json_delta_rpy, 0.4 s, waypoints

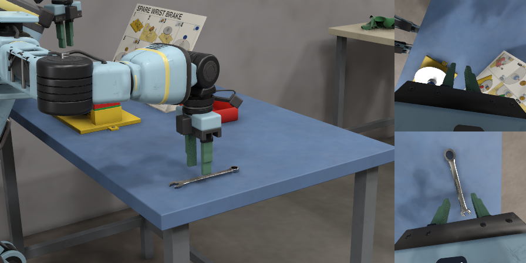R 366 -533 35, 0 0 -100, -3 -100 0, 50. L 388 252 182, 1 1 -100, 91 40 1, 22. Base. Camera -326 -1636 533, 50 81 -31, 84 -54 -2

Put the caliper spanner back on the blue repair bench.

{"right": {"position": {"x": -5.8, "y": -0.7, "z": 78.4}, "rotation": {"roll": 0.0, "pitch": 0.2, "yaw": -0.1}}, "left": {"position": {"x": 0.0, "y": 0.0, "z": -0.7}, "rotation": {"roll": 0.0, "pitch": 0.1, "yaw": 0.0}}}
